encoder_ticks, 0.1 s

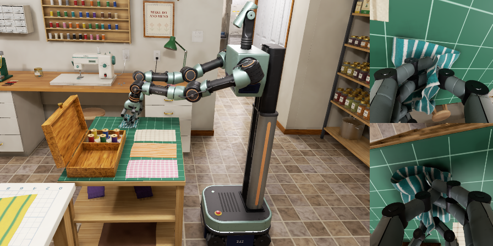R joints 63 -15 31 1 -86 -160, 703 -41 905, 13 17 -98, -98 14 -11, 0, tips 0 3 142, 12 9 145, -12 8 145. L joints 60 -15 34 -2 -77 -160, 732 48 894, 28 -15 -95, 95 15 26, 0, tips 0 4 142, 12 -6 145, -12 -6 145. Torso joints 699. Base. Camera 516 1661 1582, -7 -92 -40, -100 6 3
2768,1878,2406,2064,1073,229,0,0,3,142,12,9,145,-12,8,145,2730,1878,2440,2023,1170,223,0,0,4,142,12,-6,145,-12,-6,145,699,0,0,2048

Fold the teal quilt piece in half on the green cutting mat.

2762,1878,2392,2066,1080,229,0,0,17,134,12,-3,139,-12,-3,140,2732,1879,2427,2026,1170,224,0,0,1,141,12,-1,142,-12,-1,142,699,0,0,2048
